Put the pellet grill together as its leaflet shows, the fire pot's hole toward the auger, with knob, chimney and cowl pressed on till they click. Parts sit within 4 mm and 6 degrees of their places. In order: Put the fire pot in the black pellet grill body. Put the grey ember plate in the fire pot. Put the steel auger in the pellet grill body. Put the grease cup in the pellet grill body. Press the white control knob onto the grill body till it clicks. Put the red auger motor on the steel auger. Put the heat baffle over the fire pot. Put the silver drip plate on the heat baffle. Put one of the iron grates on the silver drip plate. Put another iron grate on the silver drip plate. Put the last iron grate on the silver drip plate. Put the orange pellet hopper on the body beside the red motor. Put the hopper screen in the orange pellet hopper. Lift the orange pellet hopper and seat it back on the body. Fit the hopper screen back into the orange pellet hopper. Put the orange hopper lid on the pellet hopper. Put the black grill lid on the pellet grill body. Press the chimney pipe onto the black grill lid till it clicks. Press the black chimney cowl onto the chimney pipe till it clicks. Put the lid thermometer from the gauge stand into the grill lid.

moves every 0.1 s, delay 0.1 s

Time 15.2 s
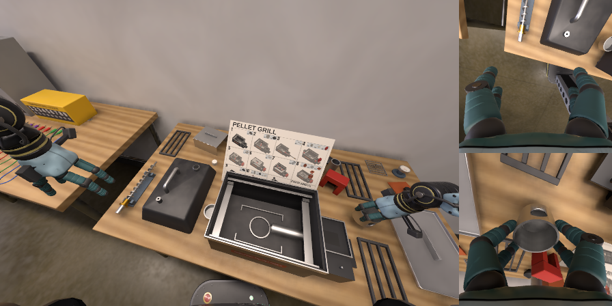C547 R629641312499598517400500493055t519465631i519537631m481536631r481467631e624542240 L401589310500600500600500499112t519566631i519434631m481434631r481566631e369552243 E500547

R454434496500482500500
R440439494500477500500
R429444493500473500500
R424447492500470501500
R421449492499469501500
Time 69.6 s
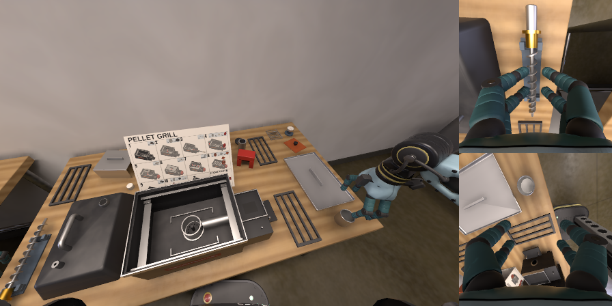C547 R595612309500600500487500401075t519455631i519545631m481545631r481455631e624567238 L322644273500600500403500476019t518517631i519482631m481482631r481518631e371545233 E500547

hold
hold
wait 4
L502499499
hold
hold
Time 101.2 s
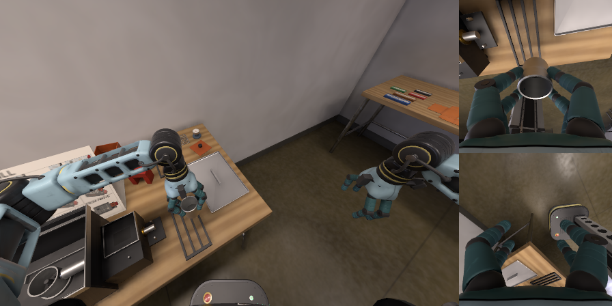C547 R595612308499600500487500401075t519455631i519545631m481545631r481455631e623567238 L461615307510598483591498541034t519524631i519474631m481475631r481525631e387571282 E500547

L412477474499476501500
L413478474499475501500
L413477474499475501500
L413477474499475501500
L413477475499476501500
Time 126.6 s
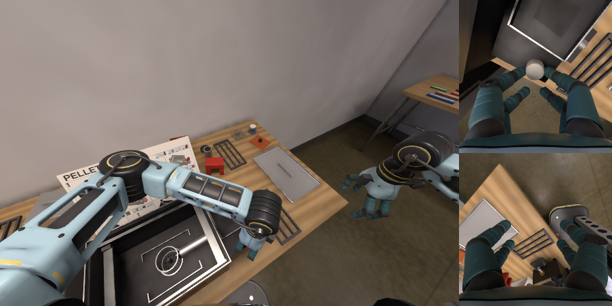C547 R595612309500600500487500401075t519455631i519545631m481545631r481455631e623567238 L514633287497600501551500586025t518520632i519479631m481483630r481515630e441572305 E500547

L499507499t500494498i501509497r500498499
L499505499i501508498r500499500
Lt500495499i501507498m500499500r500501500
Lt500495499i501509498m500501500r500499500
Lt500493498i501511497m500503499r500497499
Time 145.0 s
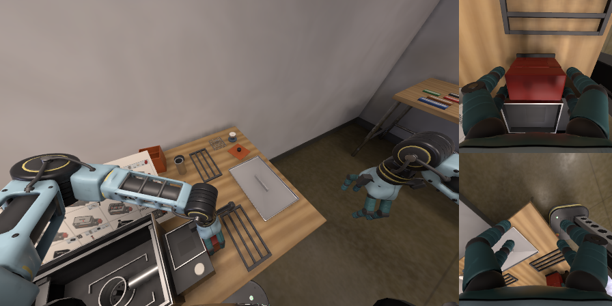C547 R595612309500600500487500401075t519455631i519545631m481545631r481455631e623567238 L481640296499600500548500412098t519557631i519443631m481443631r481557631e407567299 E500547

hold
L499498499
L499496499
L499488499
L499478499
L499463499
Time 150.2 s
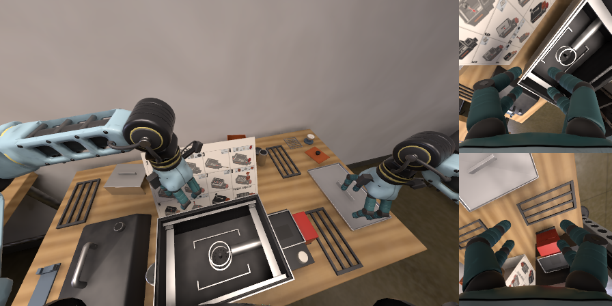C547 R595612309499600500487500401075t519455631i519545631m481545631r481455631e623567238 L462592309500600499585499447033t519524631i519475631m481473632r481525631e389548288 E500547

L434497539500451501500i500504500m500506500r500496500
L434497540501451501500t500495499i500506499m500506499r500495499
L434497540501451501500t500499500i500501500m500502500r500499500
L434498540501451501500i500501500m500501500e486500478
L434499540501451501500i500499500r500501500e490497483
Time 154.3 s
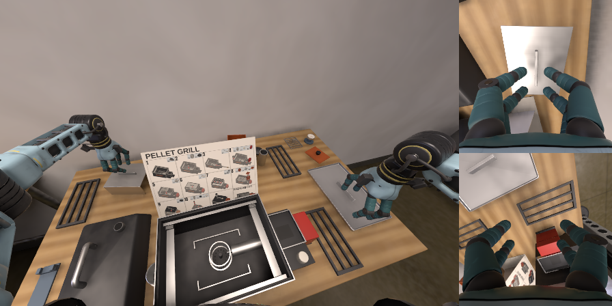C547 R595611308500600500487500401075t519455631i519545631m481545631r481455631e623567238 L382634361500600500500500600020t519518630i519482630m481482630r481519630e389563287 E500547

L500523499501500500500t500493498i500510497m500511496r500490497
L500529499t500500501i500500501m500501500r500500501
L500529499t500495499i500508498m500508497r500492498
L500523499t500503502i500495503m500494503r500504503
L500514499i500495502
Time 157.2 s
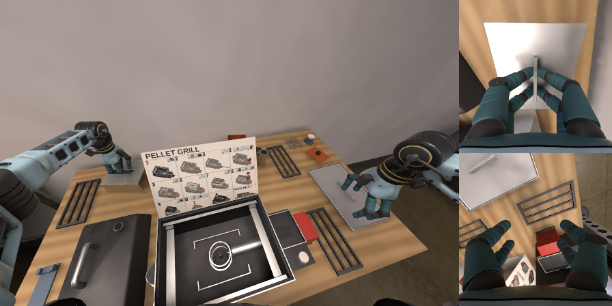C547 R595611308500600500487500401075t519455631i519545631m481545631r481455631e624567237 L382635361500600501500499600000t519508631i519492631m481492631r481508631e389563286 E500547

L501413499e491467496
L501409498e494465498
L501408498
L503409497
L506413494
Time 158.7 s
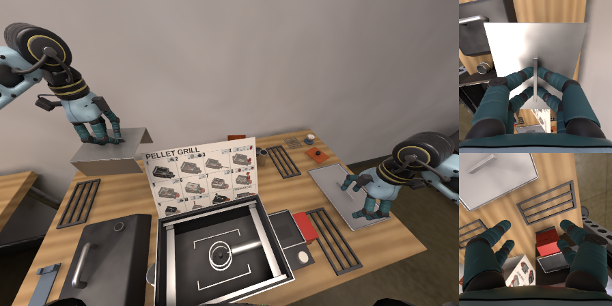C547 R595612308500600500487500401075t519455631i519545631m481545631r481455631e623567238 L419572335499600502491498600000t519508631i519492631m481492631r481508631e379543274 E500547

L572493445498495499500
L572501446498495499500
L572511446499496499500
L571519447499496499500e516494522
L571524447499496499500e521493527
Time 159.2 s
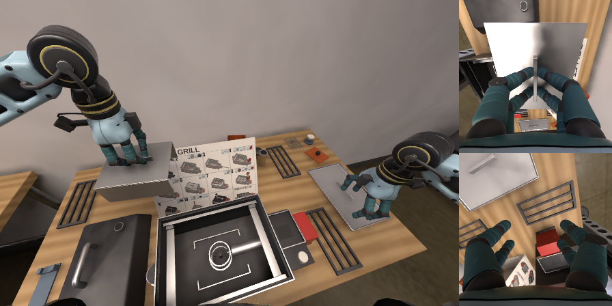C547 R595612309500600500487500401075t519455631i519545631m481545631r481455631e623567238 L446573315499600502485498599000t519508631i519492631m481492631r481508631e382541278 E500547

L570527447499495499500e528492533
L570528447499495499500e536491538
L570529446499495498500
L569530447499496498500
L566532449499496498500
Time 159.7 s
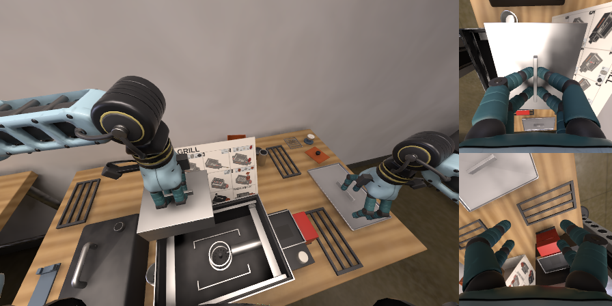C547 R595612309500600500487500401075t519455631i519545631m481545631r481455631e623567238 L472584296499600502479498598000t519508631i519492631m481492631r481508631e397537292 E500547

L557539455498497499500
L547549462498497499500
L532562473
L520573482
L509580490
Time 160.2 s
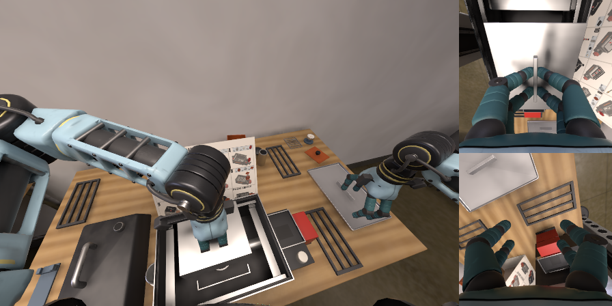C547 R595612309500600500487500401075t519455631i519545631m481545631r481455631e623567238 L489604283499600500475500597000t519508631i519492631m481492631r481508631e416542304 E500547

L503582494
L500574496
L499563496501500499500e508529503
L499544497
L499528497
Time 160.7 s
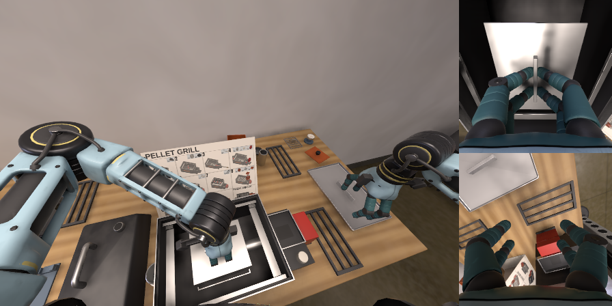C547 R595611308500600500487500401075t519455631i519545631m481545631r481455631e623567238 L490630282500600500475500597000t519508631i519492631m481492631r481508631e421555306 E500547

L499514498
Lt500485493r500477487
hold
hold
L500499499
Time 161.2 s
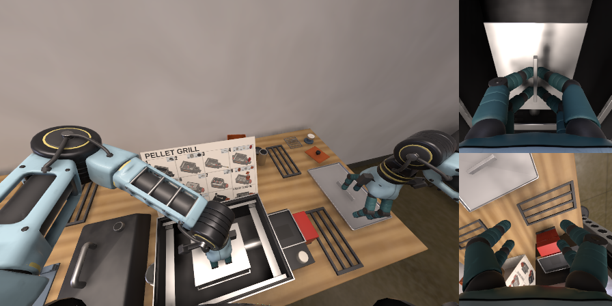C547 R595611309500600500487500401075t519455631i519545631m481545631r481455631e623567238 L490634282500600500475500597000t519508631i519492631m481492631r481508631e421556306 E500547

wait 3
L499500499499501500500
L499502499
L499504499
L499505499
L499505499
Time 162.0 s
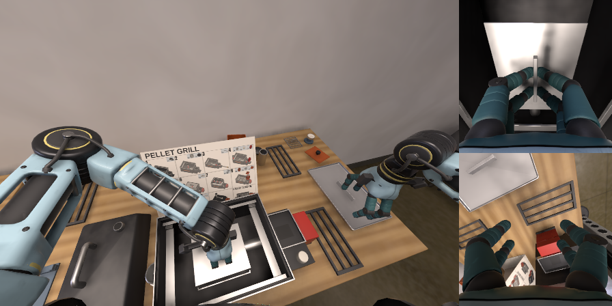C547 R595611309500600500487500401075t519455631i519545631m481545631r481455631e623567238 L490635282500600499476501597000t519508631i519492631m481492631r481508631e422557306 E500547

L499505499
L499505499
L499505499
L499505499
L499506499
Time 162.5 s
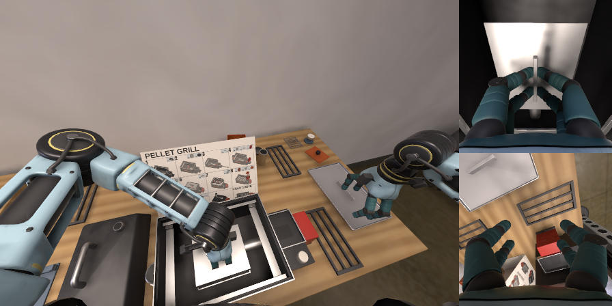C547 R595611309500600500487500401075t519455631i519545631m481545631r481455631e623567238 L490637282500600499476501597000t519508631i519492631m481492631r481508631e422558306 E500547

L499506499
L499505499
hold
L499499499
hold
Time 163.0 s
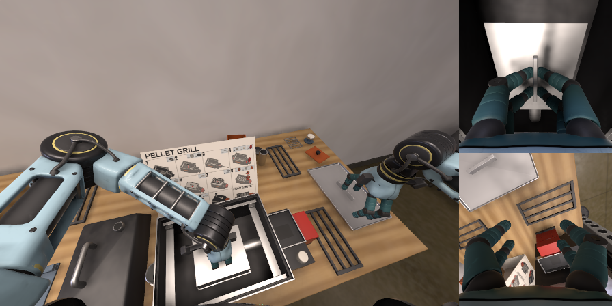C547 R595611309500600500487500401075t519455631i519545631m481545631r481455631e623567238 L490639282500600499476500597000t519508631i519492631m481492631r481508631e422559306 E500547

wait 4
L499500499t500489495i500518491m500517491r500482490
Lt500496498i500506497m500506497r500494497
Lt500501500i500499500m500499500r500501500
Lt500503500i500497500m500497500r500503500
Lt500505500i500495500m500495500r500505500
Lt500509500i500492500m500492500r500508500
Lr500509500
Lt500506500i500496500r500508500
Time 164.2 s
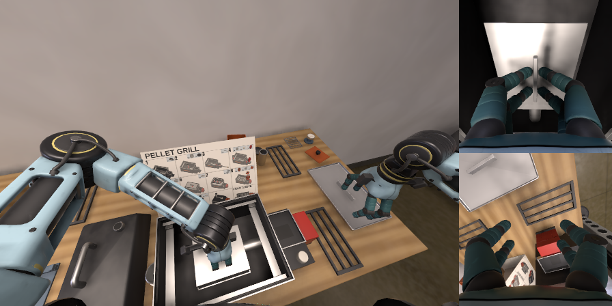C547 R595611309500600500487500401075t519455631i519545631m481545631r481455631e623567238 L490639282500600499476501597014t519515631i519485631m481485631r481515631e422559306 E500547

Lm500498500r500506500
L500499499t500502500r500501500
L500496499t500499500i500503500m500503500r500497500
L499486499t500494498i500509497m500509497r500490497
L498474499t500489496i500516493m500516493r500484494
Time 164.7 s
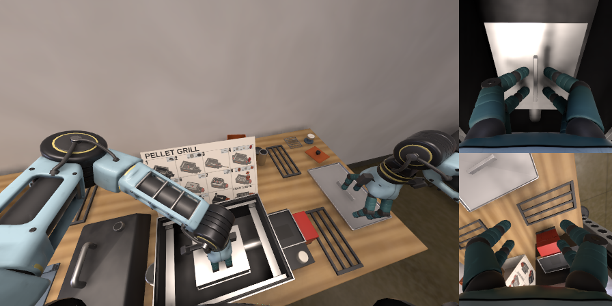C547 R595611309500600500487500401075t519455631i519545631m481545631r481455631e623567238 L490638282500600499476501597019t519519631i519484631m481484631r481519631e422558306 E500547

L495459502t500501501i500498501m500498501r500502501
L489448505t500504502i500492503m500492503r500506503
L477445513
L463449521
L447459530i500498500
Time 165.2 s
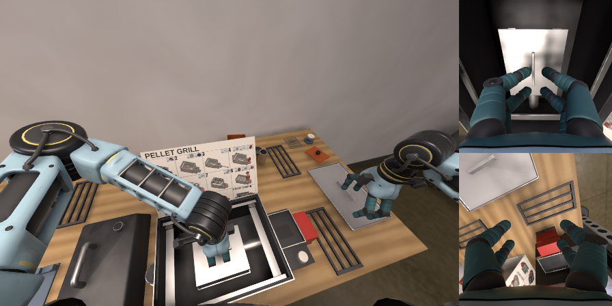C547 R595611309499600500487500401075t519455631i519545631m481545631r481455631e623567238 L487622284500600500476500597017t519517631i519484631m481484631r481517631e412549304 E500547

L435468537
L426474542
L423478544500500500500e432494437
L421480544e443498436
L419482542e453502437
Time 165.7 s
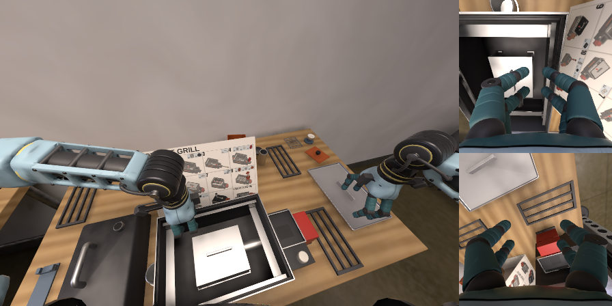C547 R595611309499600500487500401075t519455631i519545631m481545631r481455631e623567238 L463611299501600499476501597019t519518631i519483631m481483631r481518631e386545284 E500547

L417485535e462505438
L414489527
L411494516
L409498506
L410504498
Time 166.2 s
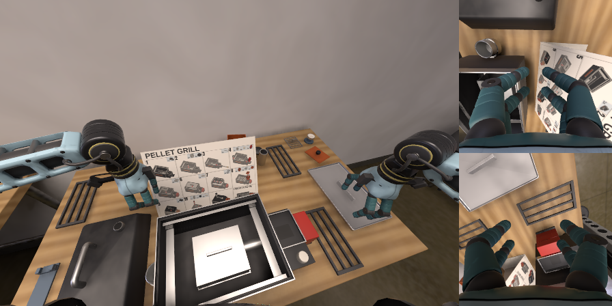C547 R595611309499600500487500401075t519455631i519545631m481545631r481455631e623567238 L432606312502600500476501597019t519518631i519483631m481483631r481518631e372549259 E500547

L415509494
L429513493
L445515494
L464514496
L479511497
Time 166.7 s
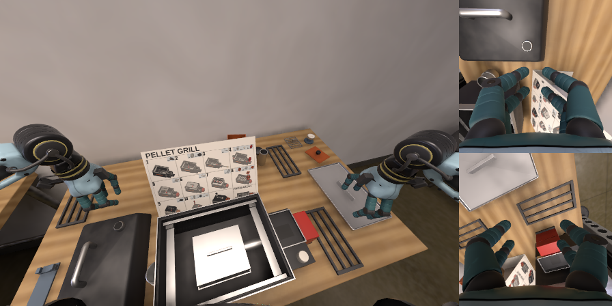C547 R595611309500600500487500401075t519455631i519545631m481545631r481455631e624567238 L405609311502600500476501597019t519518631i519483631m481483631r481518631e370553242 E500547

L490507498
hold
hold
hold
hold
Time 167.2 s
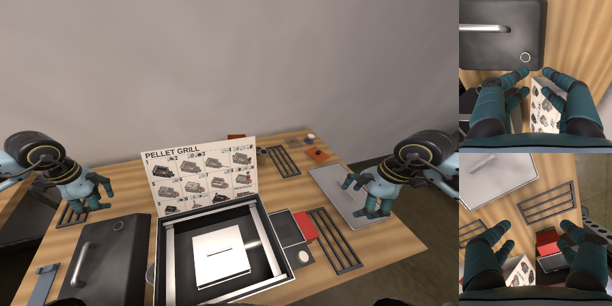C547 R595611309500600500487500401075t519455631i519545631m481545631r481455631e623567238 L401612311500600500476500597019t519518631i519483631m481483631r481518631e370554241 E500547

B499497505
B496489518
B491478536
B487469552
B486463561
B486462563
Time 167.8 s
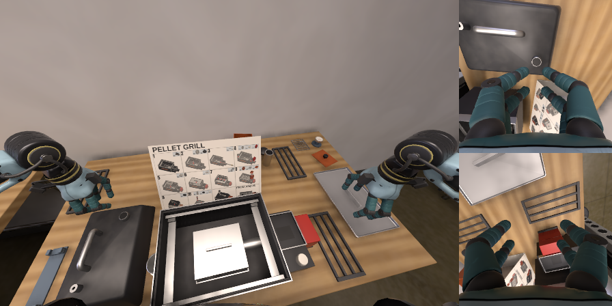C547 R596611308500600500486500401075t519455631i519545631m481545631r481455631e626567240 L401612310501600500476501597019t519518631i519483631m481483631r481518631e372554237 E500547

B487465557
B489474544
B494485526
hold
hold
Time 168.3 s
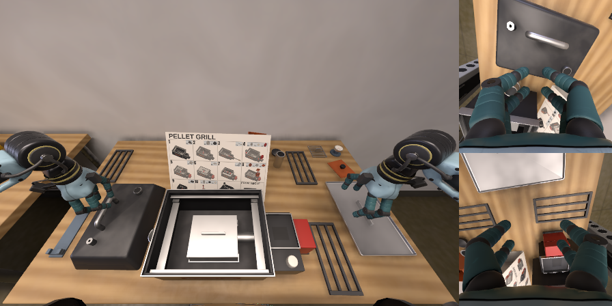C547 R595611309499600500487500401075t519455631i519545631m481545631r481455631e622566239 L400611311500600500476500597019t519518631i519483631m481482631r481518631e368554241 E500547

hold
hold
hold
hold
hold
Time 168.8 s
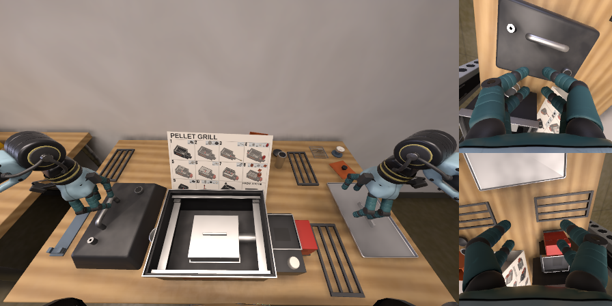C547 R595611309500600500487500401075t519455631i519545631m481545631r481455631e623567238 L401611311500600500476500597019t519518631i519483631m481482631r481518631e370554241 E500547

hold
R501501500500502500500t500506500i500494500m500493500r500506500
R505503500500504500500t500512500i500488500m500487500r500512500
R513510501500512500500t500512500i500488500m500487500r500512500
R522517503500520500500t500512500i500488500m500488500r500512500
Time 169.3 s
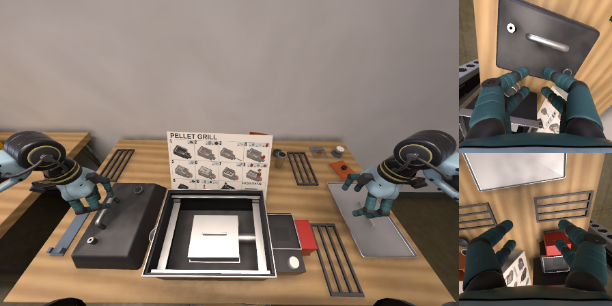C547 R596611309500600500484500401059t519463631i519538631m481537631r481462631e623567238 L401612311500600500476500597019t519518631i519483631m481482631r481518631e370554241 E500547

R534527506500531500500t500512500i500488500m500488500r500512500
R544534509500540500500t500507500i500492500m500493500r500508500
R551540511500547499500t500505499i500492499m500492499r500508499
R555543511500550499500t500503500i500496500m500496500r500505500
R557545511500552499500t500505498i500493498m500493498r500507498
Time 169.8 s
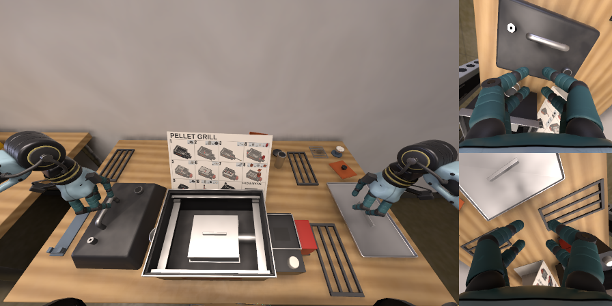C547 R610623312499600499443499418033t519476631i519525631m481524631r481476631e622571237 L401612311500600500476500597019t519518631i519483631m481482631r481518631e370554241 E500547

R557545511501552499500t500511497i500485495m500485495r500516495
R557545511501552498500t500503499i500496499m500496499r500505499
R555543511501551498500t500497502i500503502m500504502r500496502
R549538510500545498500i500507503m500508503
R541531509500538498500
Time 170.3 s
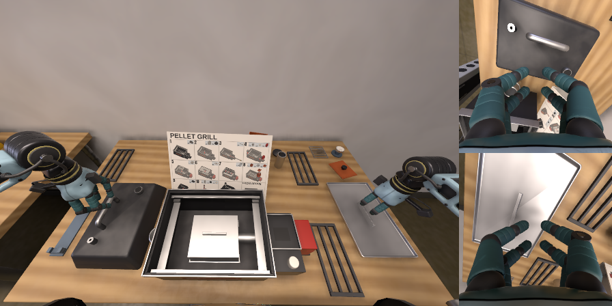C547 R631640316499600500404499471023t519480630i519519630m481518630r481482630e621575242 L401611311500600500476500597019t519518631i519483631m481482631r481518631e370554241 E500547

R528522506500527499500t500499500
R517514504501517499500
R509507502501509499500r500499500
hold
hold
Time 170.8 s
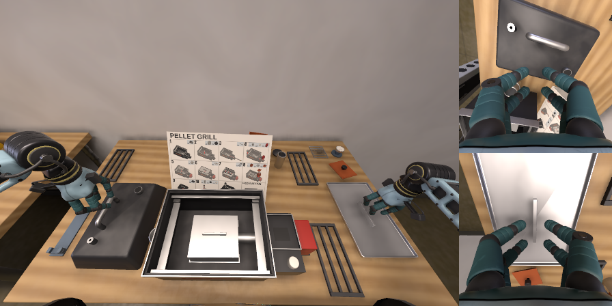C547 R640647318499600500400499500027t519478631i519522631m481522631r481478631e619579246 L401611311500600500476500597019t519518631i519483631m481482631r481518631e369554241 E500547

hold
hold
R499502499t500504500i500496500m500496500r500504500
R499506499t500504499i500493498m500494498r500507498
R499516498t500503500i500497500m500497500r500503500
R499525499t500505499i500493498m500493498r500508498
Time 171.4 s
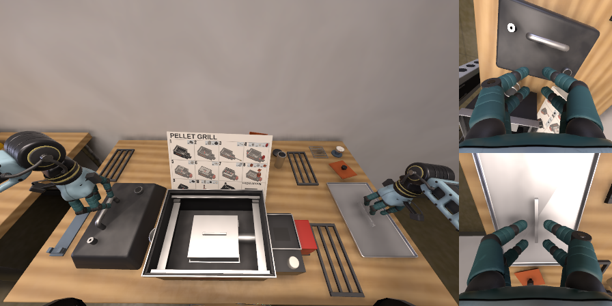C547 R641648318500600500400500501022t519481631i519519631m481519631r481481631e619579246 L401612311500600500476500597019t519518631i519483631m481482631r481518631e370554241 E500547

R499531499t500499501i500501501m500502501r500500501
R499530499t500499501m500501501
R499524499r500497501
R500515499501501499500
hold
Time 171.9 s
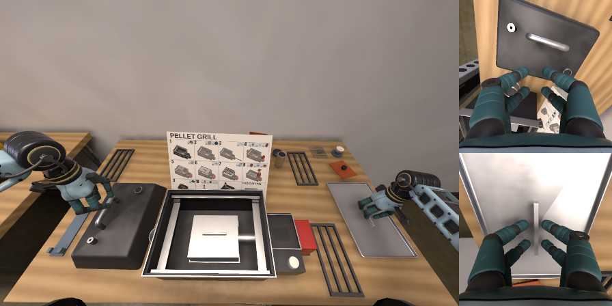C547 R640659318499600500400499501020t519482631i519517631m481518631r481483631e616585248 L401611311500600500476500597019t519518631i519483631m481482631r481518631e369554241 E500547

R500503499
hold
hold
hold
Rt500506500i500495500m500495500r500506500
hold
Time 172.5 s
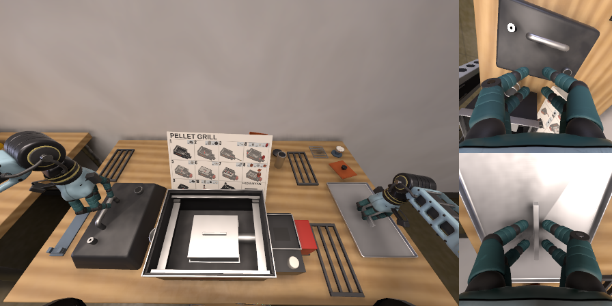C547 R640660318500600500400500502018t519483632i519517631m481517631r481483631e616585248 L401612311500600500476500597019t519518631i519483631m481482631r481518631e370554241 E500547

Rt500506500i500495500m500495500r500506500
Rt500506500i500495500m500495500r500506500
Rt500506500i500495500m500495500r500506500
Rt500506500i500495500m500499500r500506500
Rt500504498i500495498m500495498r500505498
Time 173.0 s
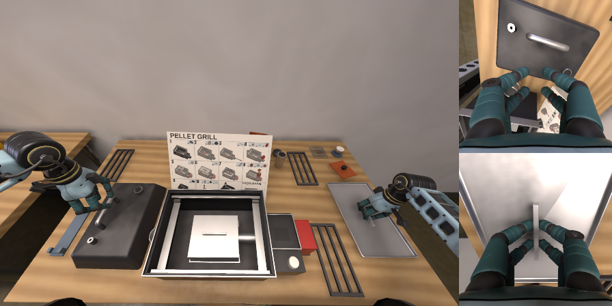C547 R640660318500600500400500502005t519491632i519512632m481512632r481491632e616585248 L401612311500600500476500597019t519518631i519483631m481482631r481518631e370554241 E500547

Rt500509495i500486493m500486493r500513493
Rt500514492i500477488m500477488r500521488
Rt500516491i500475486m500475487r500523486
hold
R500498499t500515492r500522487
R500495499m500477487
R500485499
R499472499
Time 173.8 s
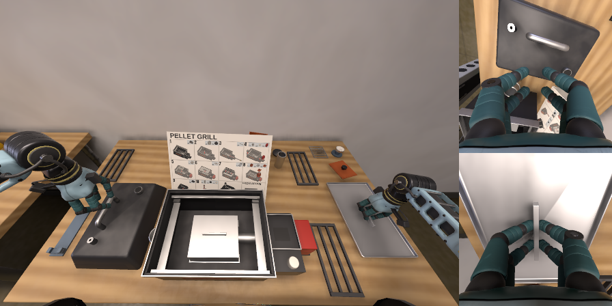C547 R640660318500600500400500502002t519492631i519510631m481511631r481492631e616584248 L401611311500600500476500597019t519518631i519483631m481482631r481518631e369554241 E500547

R495455499500498500500
R489441499500496500500e513474489
R476435500500492500500
R461435501500488500500
R444441502500482500500
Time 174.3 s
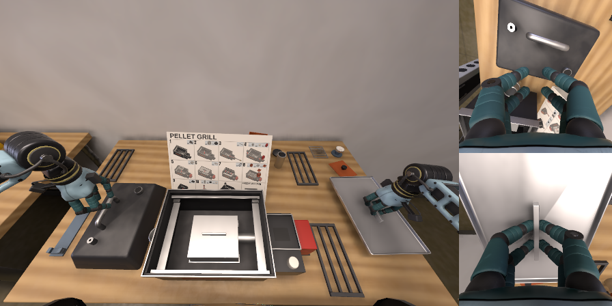C547 R637643318501600501400501498002t519492631i519510631m481511631r481492631e620575243 L401612311500600500476500597019t519518631i519483631m481482631r481518631e369554241 E500547

R431447502499478501500
R422451502499475501500
R418454502499474501500
R417455502500474501500e496506520
R417455502500473501500e492515528
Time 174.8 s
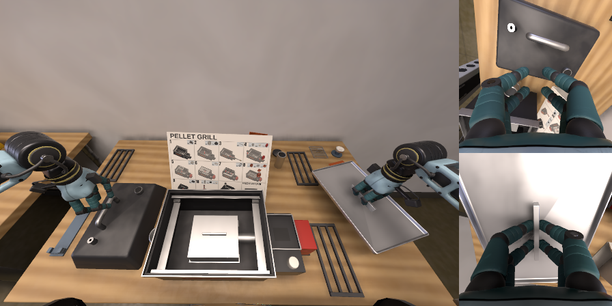C547 R611624320501600500405501470002t519492631i519510631m481511631r481492631e622570245 L401612311500600500476500597019t519518631i519483631m481482631r481518631e369554241 E500547

R416455502500473501500e489515537
R416456502500473501500e487508545
R415458500500473501500e486500549
R415462496500473501500e484496551
R414467489501474500500e482490552
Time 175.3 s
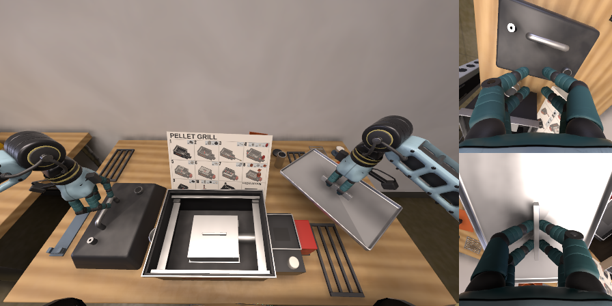C547 R579608321500600500420500440002t519492631i519510631m481511631r481492631e618573260 L401612311500600500476500597019t519518631i519483631m481482631r481518631e370554241 E500547

R414473482501474500500e479486552
R413479476500475500500e477480552
R413483471500476501500e471476553
R413485469500476501500e464471555
R413486468500476501500e456465556
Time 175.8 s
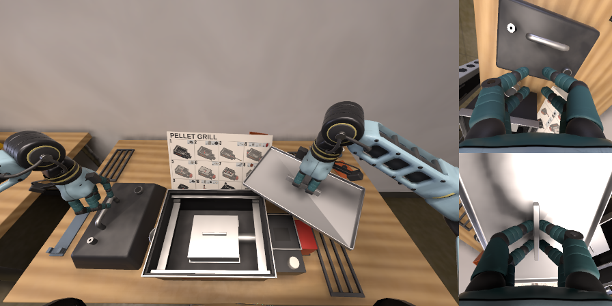C547 R547600315500600501444501417002t519492631i519510631m481511631r481492631e609566280 L401611310500600500476500597019t519518631i519483631m481482631r481518631e370554240 E500547

R413486468500476500500e447458556
R413487468500476500500e438462553
R414487468500476500500e426469548
R414488468500476501500e421478540
R418492469500477501500e419486532
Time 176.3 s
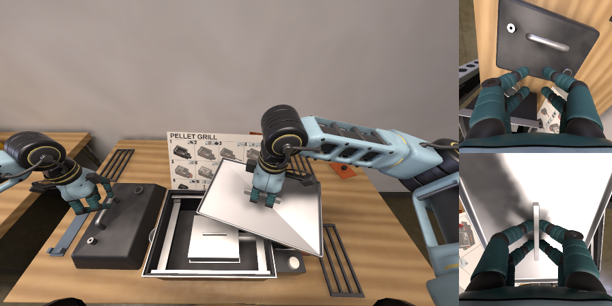C547 R514595304501600501472501404002t519492631i519510631m481511631r481492631e585554301 L401611310500600500476501597019t519518631i519483631m481482631r481518631e370554240 E500547

R423499471500479501500
R437515475500483501500
R453530481500487501500
R471541487
R485544492500495501500
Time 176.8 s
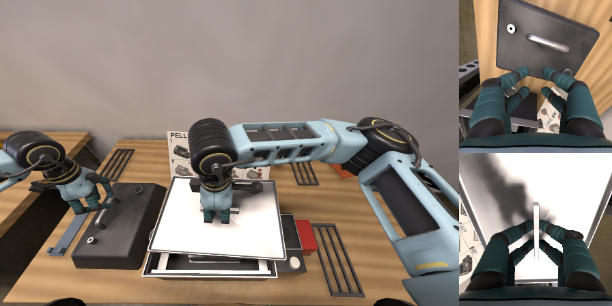C547 R489599295501600500495500400002t519492631i519510631m481511631r481492631e563554307 L401611310500600500476500597019t519518631i519483631m481482631r481518631e371554240 E500547

R494536496
R498525497
Rt500514493
R500505498
hold
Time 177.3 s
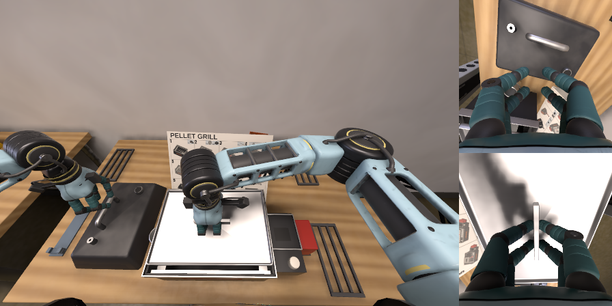C547 R486611294500600500498500400002t519492631i519510631m481511631r481492631e561559306 L401611310500600500476500597019t519518631i519483631m481482631r481518631e370554240 E500547

hold
hold
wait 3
R501499500500500501500
R502501501
R502503501499501501500
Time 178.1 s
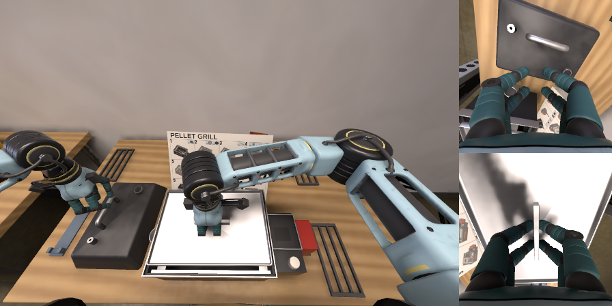C547 R486611294500600500498500400002t519492631i519510631m481511631r481492631e562559306 L401611310501600500476500597019t519518631i519483631m481482631r481518631e370554240 E500547

R502505500
R501505499i500475485
R501506499
R501506499
R501506499
